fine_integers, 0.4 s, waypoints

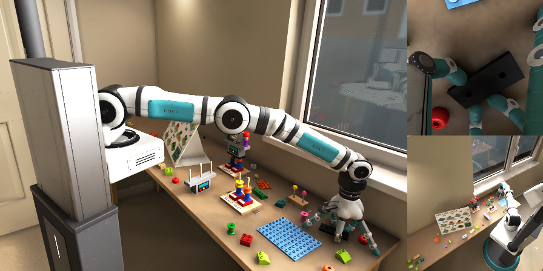R 498 -588 1, 0 0 -100, 99 10 0, 37, tips 0 -29 132, 106 -34 136, 14 21 132, -14 21 132, -106 -34 135. Base. Camera -355 -721 619, 71 61 -35, 66 -75 1
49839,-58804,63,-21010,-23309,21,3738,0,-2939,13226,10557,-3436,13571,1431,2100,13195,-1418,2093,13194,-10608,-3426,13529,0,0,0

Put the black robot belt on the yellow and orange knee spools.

49890,-58366,2026,-21141,-23252,-37,2254,0,-2451,13002,10047,-3264,13965,1247,1672,12968,-1235,1659,12965,-10051,-3238,13965,-1,6,0
